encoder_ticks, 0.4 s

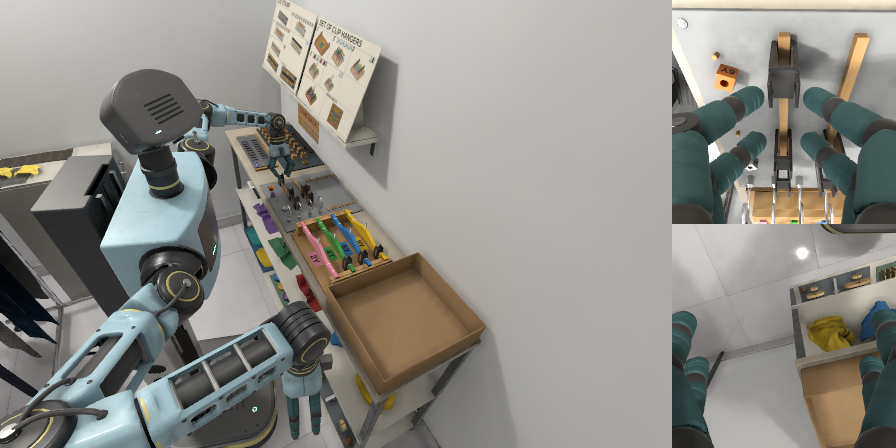R joints 47 117 -38 136 -69 85 117, 290 -374 215, 0 0 -100, 0 100 0, 112, tips 19 -66 131, 19 66 131, -19 66 131, -19 -66 131. L joints 74 101 -92 81 -69 75 -9, 329 582 69, 7 -25 -96, 96 27 0, 25, tips 18 20 132, 19 -21 131, -19 -21 131, -19 20 131. Torso joints 683. Base. Camera 260 -618 874, 20 71 -67, 98 -20 7
2579,3380,1611,3599,1262,3011,3376,112,19,-66,131,19,66,131,-19,66,131,-19,-66,131,2892,3192,1002,2974,1267,2901,1951,25,18,20,132,19,-21,131,-19,-21,131,-19,20,131,683,0,0,2048

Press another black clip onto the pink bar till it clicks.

2579,3380,1612,3599,1261,3011,3376,112,19,-66,131,19,66,131,-19,66,131,-19,-66,131,2886,3188,993,2970,1272,2887,1945,1,18,1,125,19,5,121,-19,4,122,-19,-5,121,683,0,0,2048
